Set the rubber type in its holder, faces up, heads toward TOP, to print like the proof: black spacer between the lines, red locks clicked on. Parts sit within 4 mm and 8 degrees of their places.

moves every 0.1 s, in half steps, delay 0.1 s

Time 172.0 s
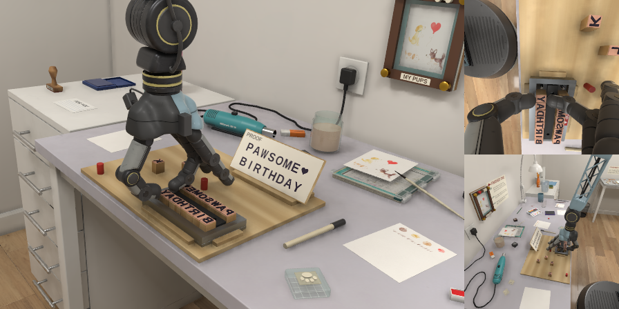C522 R479587419502600501574498567018t500478658i530616664m500519660r470616665e448407400

R495488505
R488474512
R466472528500498500500i500503498r500504497
R441484550500496502500i500504497r500504497
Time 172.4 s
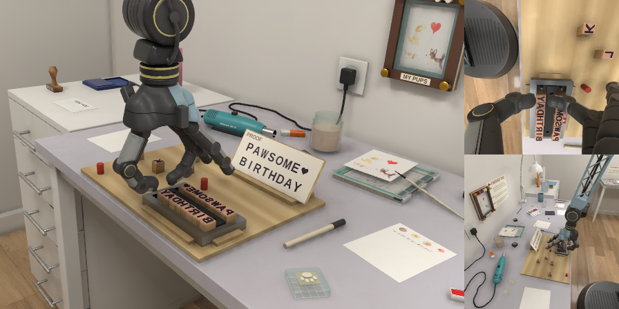C522 R476583422502600501574498567018t500478658i530621660m500520660r470621660e443404401

R424494567498496502500i500503497r500503497
R414498575498496502500i500502498r500502498e454494556
R412502577500496502500i500502498r500502498e454498556
R412506575500494502500i500505496r500505496e453502562
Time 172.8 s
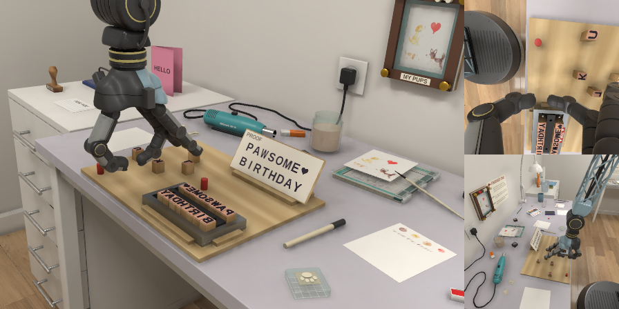C522 R458583438501600500572499570019t500478658i530621660m500520660r470621660e432403413

R422510568
R437512553500496502500i500502498r500502498
R461510533
R483506515
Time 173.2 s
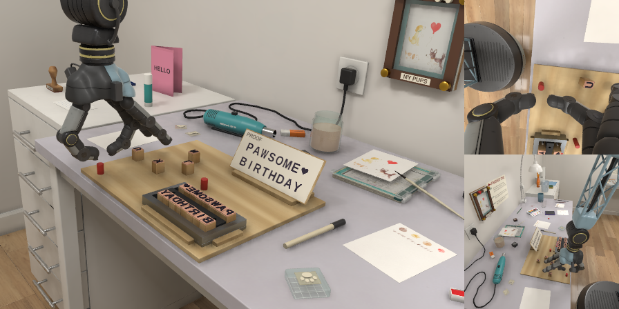C522 R444585450500600499570500572019t500478658i530624657m500520660r470625657e425404424

R495504505
R500502500
hold
hold
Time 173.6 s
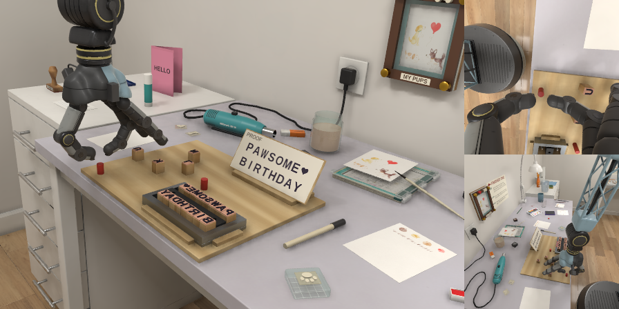C522 R444585451500600500570500572019t500478658i530624657m500520660r470624657e425404425

hold
hold
R500502500t500503500m500497500
R500506500t500502499i500498502m500497498r500498502
R500508500t500501500i500500499m500499500r500500499
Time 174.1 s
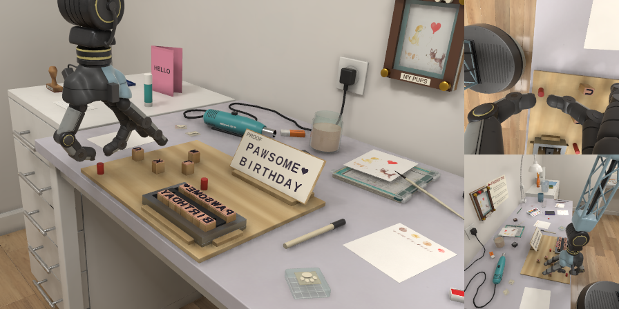C522 R444586450500600500570500572015t500480658i530624658m500517659r470624658e426405425

R500508500i500500499m500499500r500500499
R500508500t500501499i500497503m500498499r500496503
R500510500t500499500i500502499m500500501r500502499
R500510500t500501499i500498502m500498499r500499501
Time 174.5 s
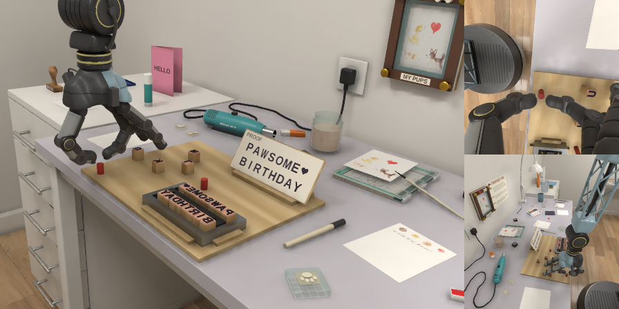C522 R444588450500600500570500572014t500480657i530624658m500517659r470623658e427406427

R500510500t500501501i500501499m500500501r500502498
R500508500t500501500m500498499r500499500
Rt500501501m500501501r500502498
hold
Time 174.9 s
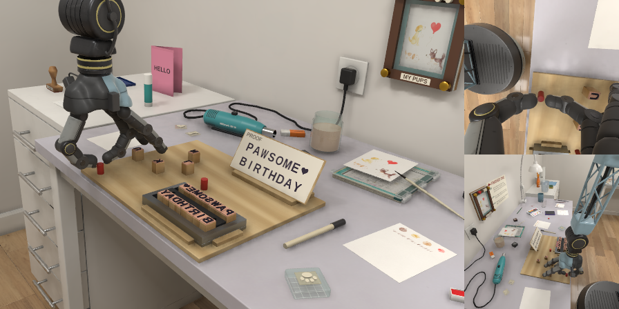C522 R444590450500600500570500572012t500481658i530624657m500516660r470624657e428408428

hold
Rt500503500m500497500
Rt500505500m500495500
Rt500505500m500495500
Rt500504500m500495500
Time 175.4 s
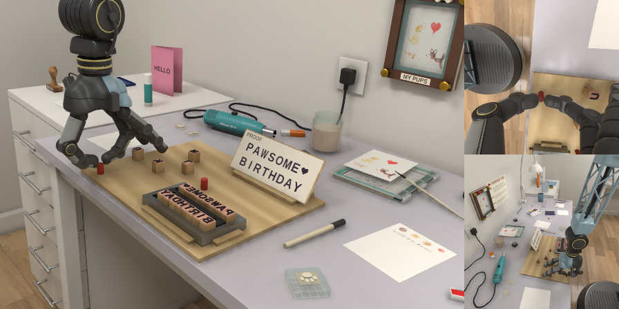C522 R444590450500600500570500572006t500484658i530624657m500513661r470624657e428408428

Rt500500499m500498499
Rt500501498i500496503m500496497r500497503
R500492500i500494505r500496504
R500472498t500503498i500493506m500496498r500494505
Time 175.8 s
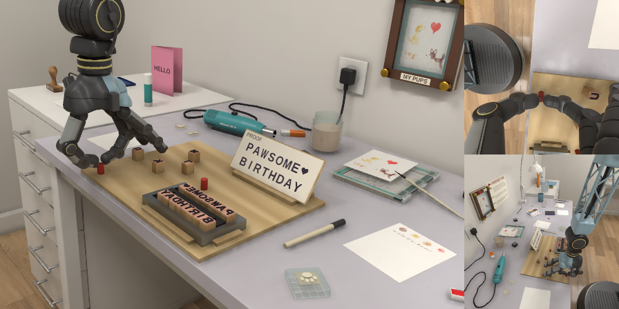C522 R444589451500600500570500572006t500483658i530621660m500512660r470622659e427407427

R510458490t500503499i500492506r500492506
R529454475r500492506
R556464454
R580482432i500497502r500495504e525490454
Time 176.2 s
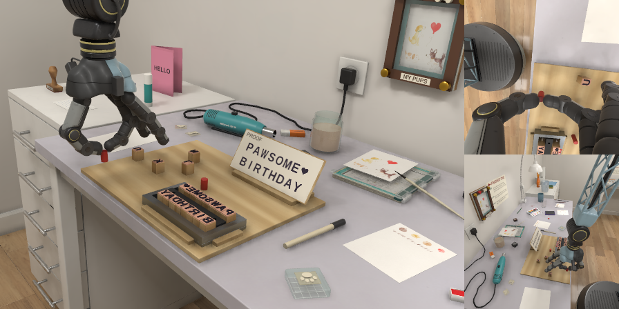C522 R450580445500600500570500572005t500484658i530613666m500512660r470614665e426401416

R594498423e532502470
R597504421e543508466
R587504427e546510460
R571506440e539510467
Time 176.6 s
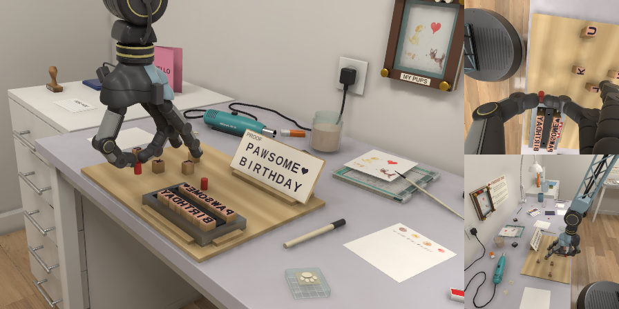C522 R470580428499600500570500572005t500484658i530611667m500512660r470611668e435402408

R544508462e528510481
R522506482e513506494
Re502502502
R500500500498500498500
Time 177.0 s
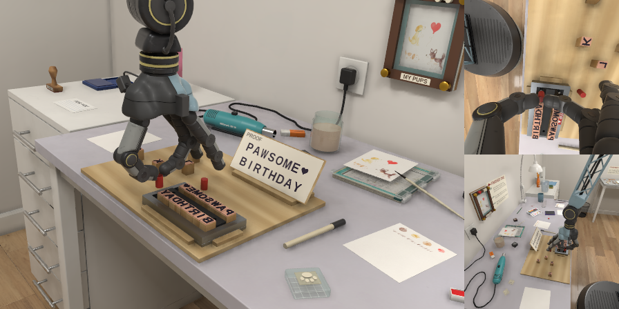C522 R476581423499600500570500572005t500484658i530611667m500512660r470611668e440403404

hold
hold
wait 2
R500502500
R500506500
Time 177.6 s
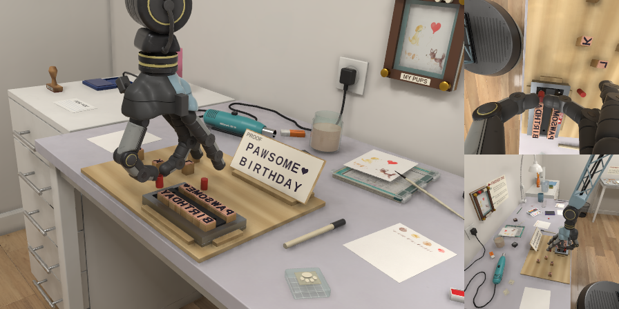C522 R476581423500600499570500572005t500484658i530611667m500512660r470611668e439403405

R500510500
R498512500
R498510500500500502500
R500508500
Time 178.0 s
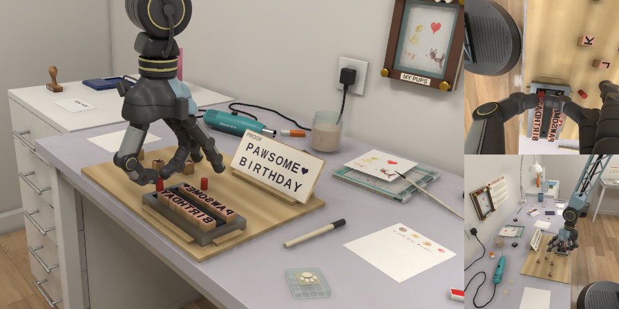C522 R476583423500600499570500572005t500484658i530611667m500512660r470611668e441405406

R500508500
R500510500
R500508500
hold
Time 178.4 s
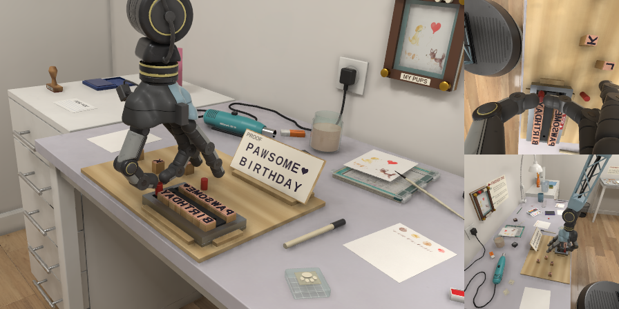C522 R476585423499600499570501572005t500484658i530611667m500512660r470611668e443406407

hold
Rt500504497m500494497r500501499
Rt500510494m500486493r500500499
R500506500t500515490i500496502m500478486r500497502
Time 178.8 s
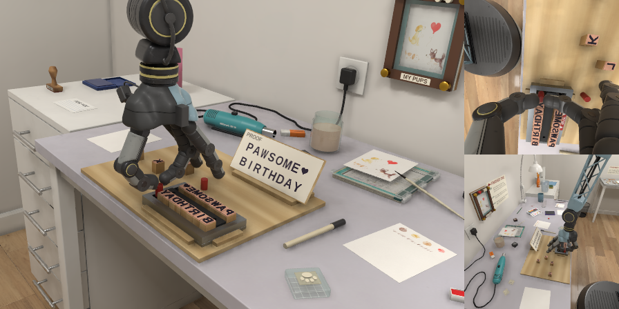C522 R476585423499600499570501572005t500484658i530611667m500513660r470611668e443406407

R500510500t500518488i500492505m500473482r500492505
R500514500i500492505r500492505
R500514500i500492505r500492505
R500514500i500493504r500493504
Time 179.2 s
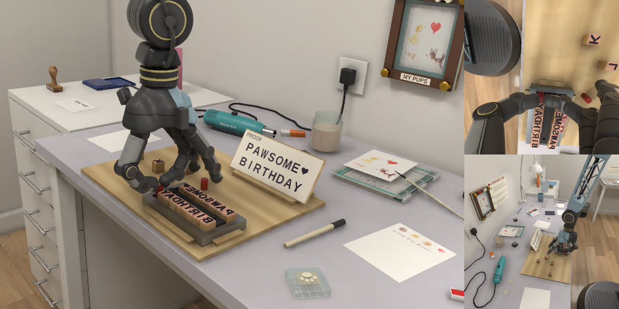C522 R476587423499600499570501572005t500484658i530602673m500513660r470602673e444407408

R500518500i500494503
R500520500
R500516500
R498516500t500517489i500498501m500472481r500498500
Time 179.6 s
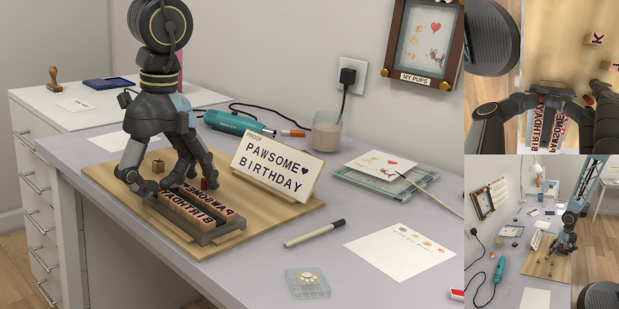C522 R476588423500600499570501572006t500484658i530597676m500513660r470598675e445408408

hold
R498508500r500498501
R498500500
hold
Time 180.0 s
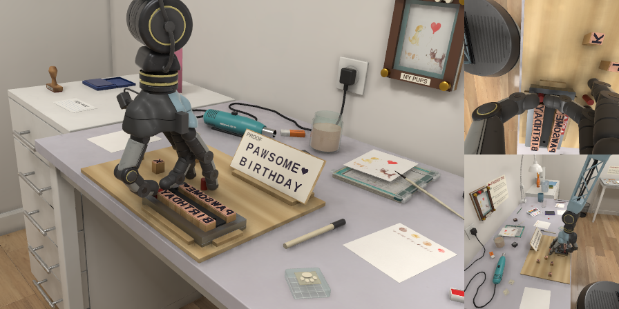C522 R476588423500600499570501572005t500484658i530595676m500513660r470595676e445408408

R498500500
hold
hold
R500498500
R500496500
hold
hold
R500500500
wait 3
Rt500515490i500499500m500476484
Rt500507496m500489494
Rt500499500i500501500m500499500
Ri500501500m500501500
Rt500499500
Rt500498500m500502500
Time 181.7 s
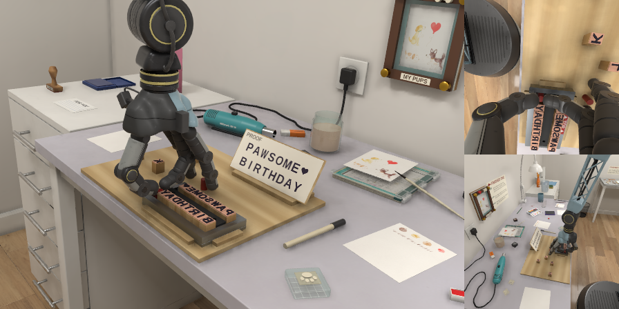C522 R476588423499600499570501572008t500483658i530596676m500514661r470595676e445408408

Rt500497500m500503500
Rt500497500i500513493m500504500r500513493
Ri500520488r500517491
Rt500500499i500520487m500502499r500518489
R500498500i500514490r500514490
